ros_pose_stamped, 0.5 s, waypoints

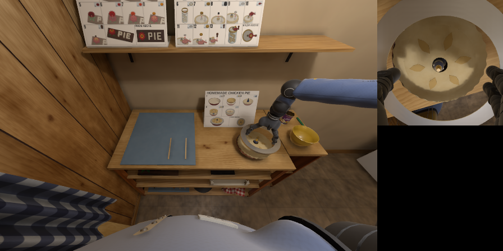R 642 -482 148, 0 0 -100, -39 -92 0, 142, tips 0 -78 179, 15 86 179, -15 86 178. Base. Head 0 49. Camera 134 -9 840, 66 0 -75, 0 -100 -1
pose: {position: {x: 0.6421, y: -0.4820, z: 0.1476}, orientation: {x: -0.980, y: 0.200, z: 0.001, w: 0.000}}
gripper: {position: 0.1415}
thumb: {thumb_x: 0.0000, thumb_y: -0.0780, thumb_z: 0.1790}
index: {index_x: 0.0152, index_y: 0.0859, index_z: 0.1786}
middle: {middle_x: -0.0152, middle_y: 0.0862, middle_z: 0.1784}
base: {forward: 0.0000, left: 0.0000, turn_left: 0.000}
head: {pan: 0.000, tilt: 0.848}

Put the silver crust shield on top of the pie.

pose: {position: {x: 0.6421, y: -0.4821, z: 0.1478}, orientation: {x: -0.980, y: 0.200, z: 0.001, w: 0.000}}
gripper: {position: 0.1523}
thumb: {thumb_x: 0.0000, thumb_y: -0.1135, thumb_z: 0.1626}
index: {index_x: 0.0152, index_y: 0.1102, index_z: 0.1657}
middle: {middle_x: -0.0152, middle_y: 0.1076, middle_z: 0.1685}
head: {pan: 0.001, tilt: 0.847}
